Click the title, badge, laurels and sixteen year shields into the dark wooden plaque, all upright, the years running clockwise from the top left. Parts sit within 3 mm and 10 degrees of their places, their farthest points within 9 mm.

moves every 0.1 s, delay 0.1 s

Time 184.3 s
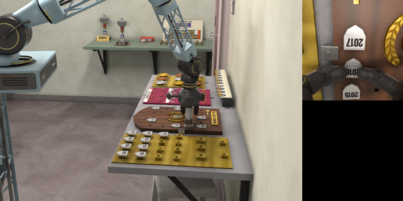C518 R542661655501600506512494599016t500479656i530624658m500518659r470622659e488497612

R500519502i500499500r500501499
R500521502i500499501
Rr500501499
hold
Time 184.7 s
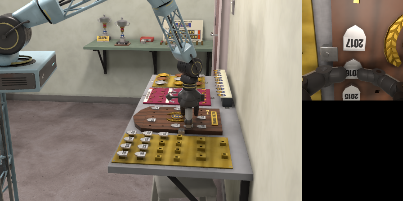C518 R542662655502600506512494599017t500477653i530621660m500517657r470621660e488498613

hold
R500517500t500499505m500501504r500503497
R500514500t500496505i500501499m500506504r500504496
R500508501t500493504i500502498m500511504r500505496
R499500500m500512504r500503497
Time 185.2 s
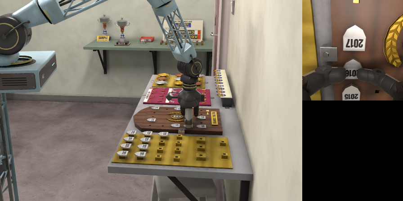C518 R542662655502600506512494599017t500477653i530623659m500517656r470620661e488498612

R496491498t500491504i500503497m500514504r500505496
R491484492t500491505m500512503
R483482485t500495503m500504501
R473487478501500500500t500498501m500499500
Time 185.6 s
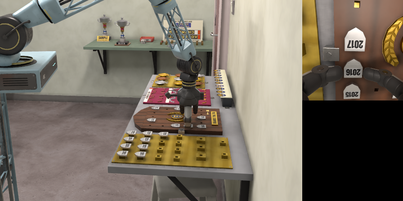C518 R540657653501600506512494599040t500468658i530622659m500531660r470624657e485491610

R467493473t500501500
R464497470
R465501471t500501500
R468504474
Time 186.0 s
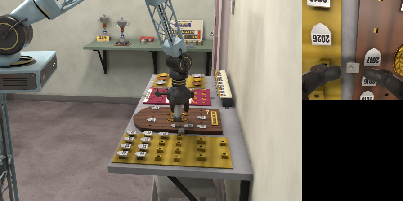C518 R528654643502600507511493599038t500468658i530622659m500530660r470625657e481484605

R473506478501500501500
R477508482
R485511487
R491513492
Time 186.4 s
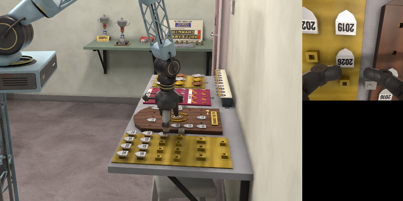C518 R515657633501600508512492599038t500468658i530622659m500529660r470625657e480482600

R496511497
R499507499
R500503500
hold
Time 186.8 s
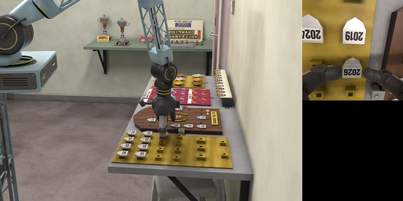C518 R514661631501600508512492599038t500468658i530622659m500529660r470625657e481484601

hold
hold
Rt500503500i500502498m500496500
Rt500505500m500495500
Rm500495500
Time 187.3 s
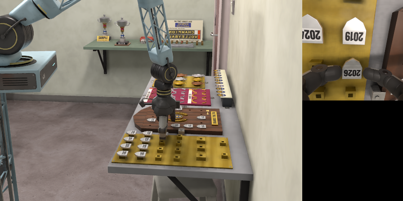C518 R514661631501600508512492599035t500469658i530622660m500528660r470625657e481484601

Rt500504500i500503497m500495500
Rt500499499m500498499
Rt500501498i500500499m500495497r500496504
Ri500497503r500493506
Rt500503499i500495504m500495498r500493506
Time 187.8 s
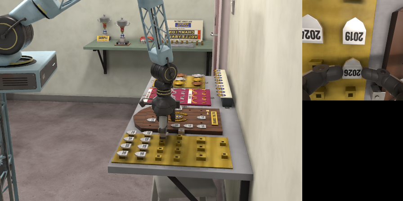C518 R514661631501600508512492599031t500471658i530620661m500525660r470624657e481484601

R500500500i500496503r500492506
R500499500i500496503r500492506
R500497500i500496503m500496499r500492505
R500495500t500503499i500496503r500493505
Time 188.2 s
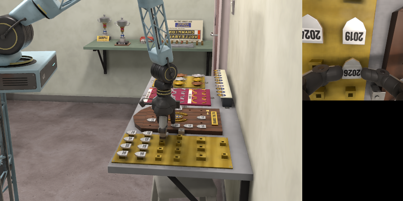C518 R514661631501600508512492599030t500471658i530614666m500524660r470614666e481483601

R501491501m500495499r500494504
R502486504r500494504
R505485512m500495498r500497502
R509487523
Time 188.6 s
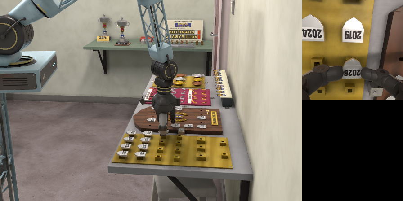C518 R514658632501600508512492599030t500472658i530611668m500524661r470607670e479481600

R515491533499500500500
R518493540
R520495546
R522496550
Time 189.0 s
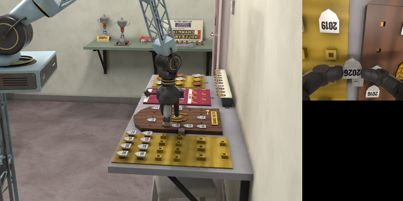C518 R519653645501600507512493599029t500472658i530611669m500524661r470606671e479480608

R523497552
R523497552
R523499552
R524500552499500499500
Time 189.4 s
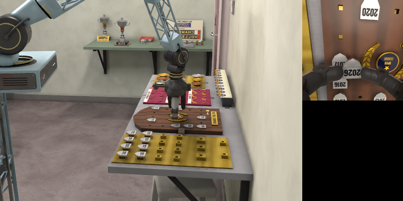C518 R529652666501600507512493599029t500472658i530611669m500524661r470606671e480486619

R523501553
R523501553
R522502550500500500500
R521503547
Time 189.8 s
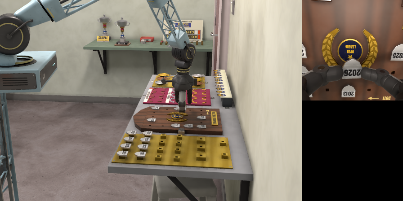C518 R538652689501600505512495599029t500472658i530611669m500524661r470606671e482496633

R519504543
R517505537
R513507529
R509510520500500499500
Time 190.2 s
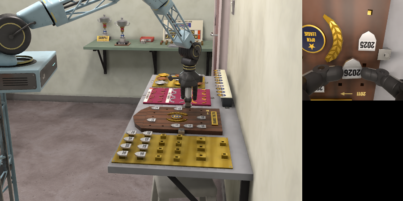C518 R547654709500600505512495599029t500472658i530611669m500524661r470606671e484510645

R505510512
R502508504
R500505500
R500502500
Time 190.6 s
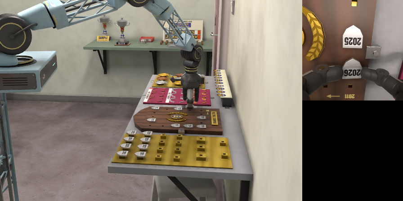C518 R548658713501600505512495599029t500472658i530611669m500524661r470606671e484515647

hold
hold
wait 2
R500500499502500500500
R500500498504500500500
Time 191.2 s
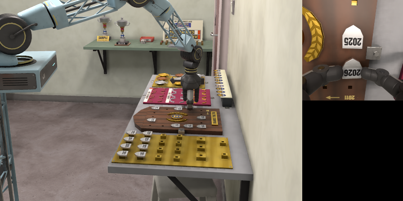C518 R548659713501600505512495599029t500472658i530611669m500524661r470606671e484515648

R501502498
R501504499
R500505500
R499504500
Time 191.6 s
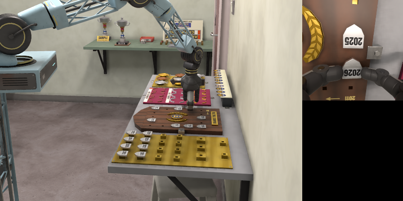C518 R549660713501600508512492599029t500472658i530611669m500524661r470606671e486516645

hold
hold
hold
hold
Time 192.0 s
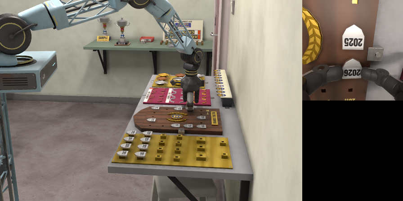C518 R549661713501600508512492599029t500472658i530611669m500524660r470606671e486516645

Rt500501500m500497499
Rt500499500m500499500
Rm500501500
Rt500499500i500501499m500502500r500501499
Rt500498500i500503498m500504500r500504497
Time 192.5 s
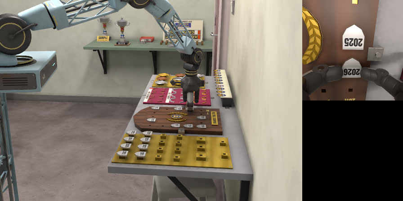C518 R549661713501600508512492599031t500471658i530610669m500525661r470606671e486516645

Rt500499500i500508493r500511492
Ri500510492r500514490
Ri500509493r500513490
R500499499r500509493
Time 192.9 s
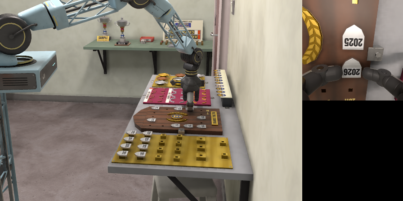C518 R549661713501600508512492599034t500470658i530617664m500527661r470619662e486516645

R499498500498500500500i500508493r500505495
R499497500t500505500i500504496m500496499r500504497
R499497501t500508500m500492499
R500498499499500500500t500511500m500489500r500501499
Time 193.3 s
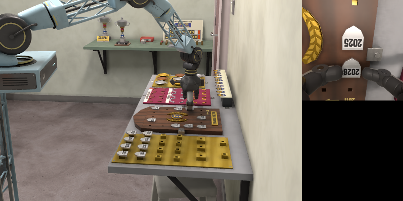C518 R548660713501600507512493599031t500471658i530624658m500526660r470625657e485515646

R500498499t500499500i500499501m500499500r500498501
Rt500498500i500501500m500500501r500499500
R500500500t500499500m500498500
R500502500t500503500m500495500
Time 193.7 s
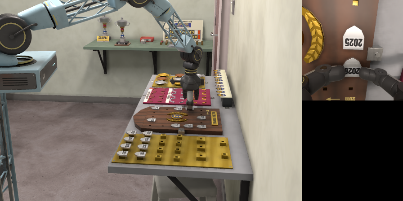C518 R548659713501600506512494599023t500475658i530625657m500521661r470619662e485515647

R500503500t500505500
R500505500t500501499m500499499
R500508500t500501499i500499500m500499499r500505496
R500512501r500504496
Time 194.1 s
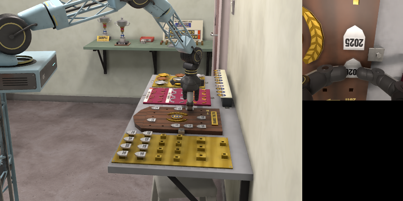C518 R548661712501600506512494599016t500478657i530623659m500517659r470619662e485516647

R500516501r500503497
R500519501i500502498
R500522501t500501503
R500523501
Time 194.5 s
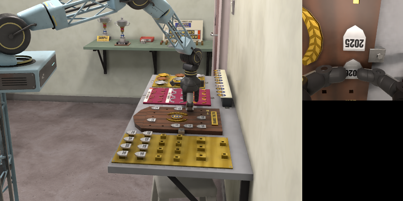C518 R548662712501600506512494599017t500477653i530618663m500517657r470618663e485517648

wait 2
R500519501t500500504i500503497m500500503r500503497
R500515501t500496505m500505504
R500508501t500493504i500503497m500510504r500507494
R499500499t500492504m500512504
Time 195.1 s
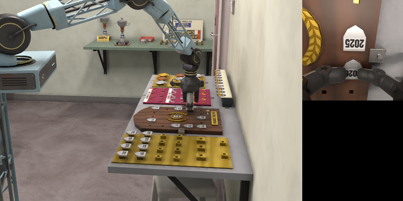C518 R548662712501600506512494599017t500477653i530616664m500517656r470616665e485517648

R496492493t500491504m500514504r500508493
R492486483t500491505i500506495m500512503
R487485470m500505501r500505496
R483490460t500498501m500500501
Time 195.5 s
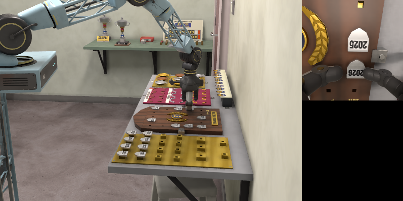C518 R546658708501600506512494599039t500469658i530616664m500531660r470621660e484509643

R479495454i500505496m500498500r500503497
R477496450t500501499i500505496
R476496449i500505496
R477497448t500501500i500505496
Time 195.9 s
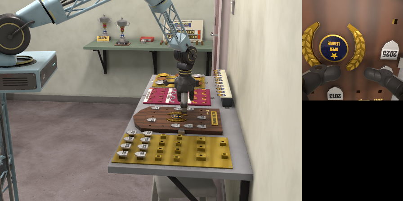C518 R539656691501600506511494599040t500467658i530620661m500530661r470624657e483499635

R477498448499500501500
R476499448
R476499449i500502498
R477499449
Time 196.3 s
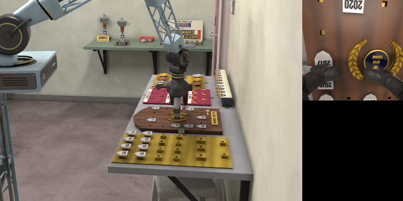C518 R528655666501600506511494599039t500468658i530623659m500530661r470625657e480486620

R477500449
R477500449
R477500449
R477500449
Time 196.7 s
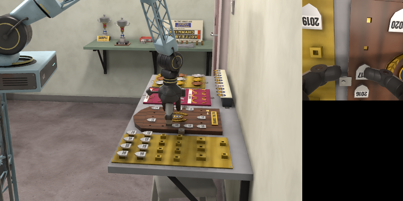C518 R519654644501600506511494599039t500468658i530623659m500530661r470625657e478480608

R476501449i500503497
R476501449
R476502448
R477502448499500500500
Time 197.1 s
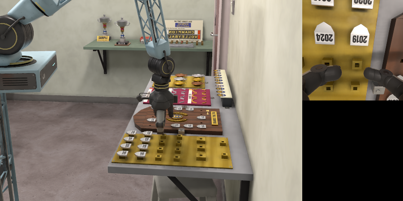C518 R510655626501600506511494599039t500468658i530623659m500530661r470625657e477477599

R477502449
R477503450499500501500
R478504452
R480504456
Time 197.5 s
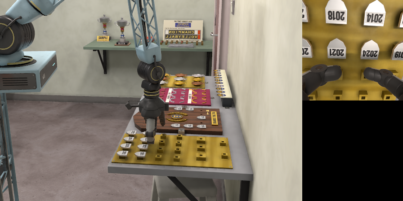C518 R501656604501600505511495599039t500468658i530622659m500530661r470625657e474475586

R482504462
R486505467
R489508476
R492509484
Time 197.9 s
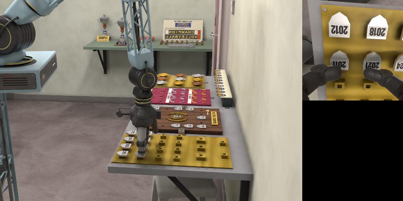C518 R493658586501600505511495599039t500468658i530622659m500530661r470625657e473476574

R496509492499500500500
R499507497
hold
hold
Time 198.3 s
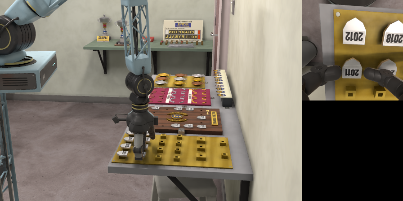C518 R491661582501600504511496599039t500468658i530622659m500530661r470625657e475478574

hold
Rt500503500i500502498m500496500
Rt500505500m500494500
hold
Rt500504500m500494500
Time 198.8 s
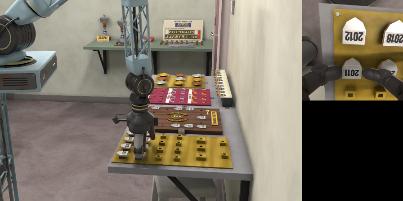C518 R491661582501600504511496599034t500470658i530622660m500527661r470625657e475478574

Rt500499500m500498499
Rt500501498i500500499m500495497r500495505
Rt500501498i500496503r500493506
Rt500503499i500495504m500495498r500493506
Rt500503499i500496503r500492506
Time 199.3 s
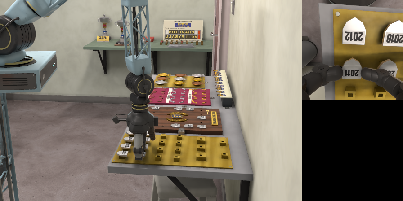C518 R491661582501600504511496599030t500471657i530616665m500524659r470620661e475478574

R500499500r500492506
R500497500i500499500r500492506
R500495500t500503499i500501499r500492505
R501492501
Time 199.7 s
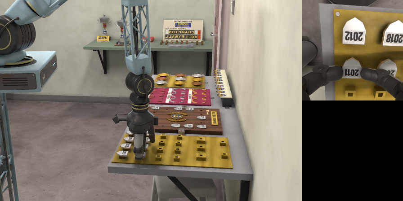C518 R491661583501600504511496599029t500471658i530610669m500524660r470612667e474477574

R503487504
R507486512m500496499r500496502
R512489521
R517493530
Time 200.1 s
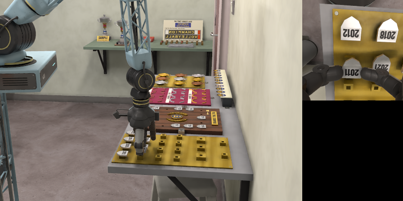C518 R493656585501600504511496599029t500471658i530608670m500524660r470606671e472474574

R522494537
R524495543t500504499r500498501
R527495546
R528496549
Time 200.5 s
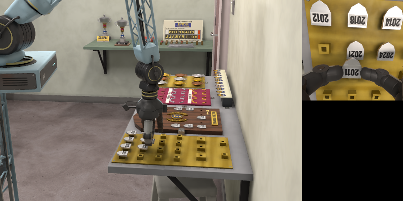C518 R502653602501600504511496599029t500472658i530608670m500524660r470603672e473473586

R528497549
R528498549
R528499549
R528498549501500499500
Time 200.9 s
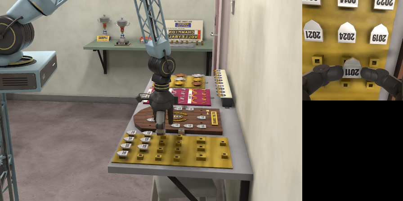C518 R514652623500600504511496599029t500472658i530608670m500524661r470602673e477477598

R528498549
R528499548
R529500549
R528500549
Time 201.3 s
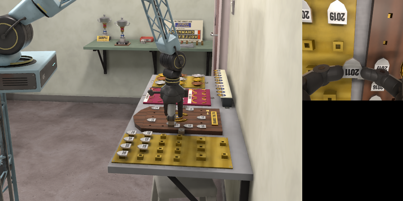C518 R524652641501600504511496599029t500472658i530608670m500524661r470602673e479481606

R528500549
R528500549
R529500549
R528501549
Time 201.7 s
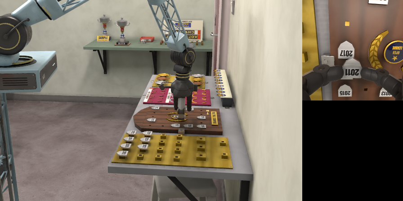C518 R537652665500600504511496599029t500472658i530608670m500524661r470602673e483491619

R528501549
R528502549
R528503548
R527503546
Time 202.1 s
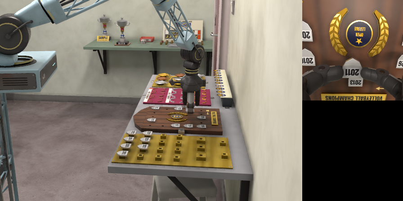C518 R547652683500600504511496599029t500472658i530608670m500524661r470602673e486500628

R526503544
R523504540501500499500
R519505534
R515506527
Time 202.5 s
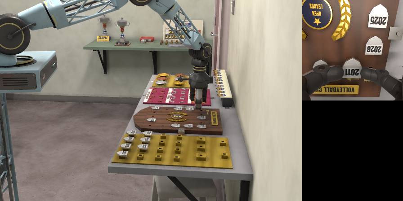C518 R559654704500600505511495599029t500472658i530608670m500524661r470602673e488518641

R511508519
R507509512
R504507505
R501505500
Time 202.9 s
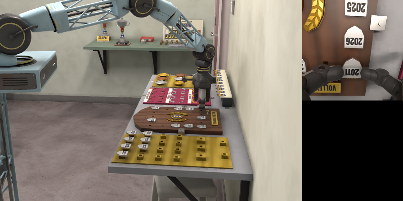C518 R563657711500600505511495599029t500472658i530608670m500524661r470602673e488525645

hold
hold
hold
hold
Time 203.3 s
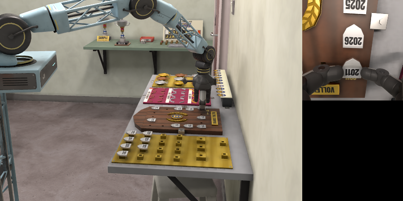C518 R563659711501600505511495599029t500472658i530608670m500524661r470602673e488526645

R500500500
R500502500
R499504500
R499504500
R500503500
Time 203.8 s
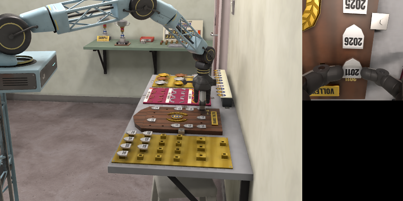C518 R563660711501600505511495599029t500472658i530608670m500524661r470602673e489527645

hold
R500501500
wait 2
Rt500502499i500502498m500497499
Rt500499500i500501500m500499500
Rm500501500
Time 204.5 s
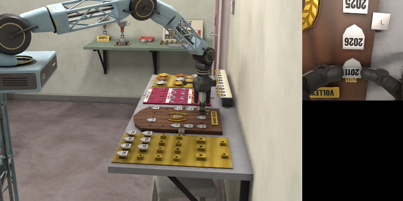C518 R563660711501600505511495599029t500472658i530606671m500524661r470602673e489527645

hold
Rt500498500i500501500m500502500
Ri500509494m500503500r500511493
Rt500499500i500512491r500515490
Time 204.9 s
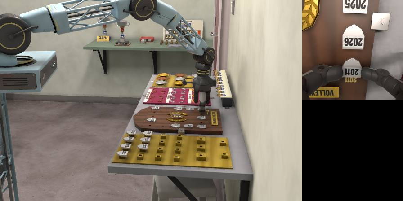C518 R563660711501600505511495599031t500471658i530609670m500525661r470602672e489527645

Ri500507495r500515490
Ri500505496m500501499r500511492
Ri500505495r500508494
R500499500i500506494r500507495
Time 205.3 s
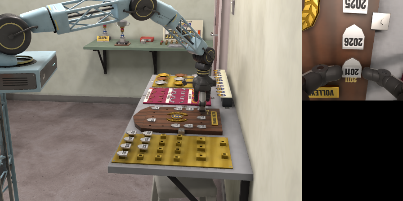C518 R563660711501600505511495599034t500470658i530618663m500527660r470620661e489527645

R499498499501500500500i500507494
R499497499t500504500m500496500
R499497499t500508500m500493500
R500498500t500511500m500490500
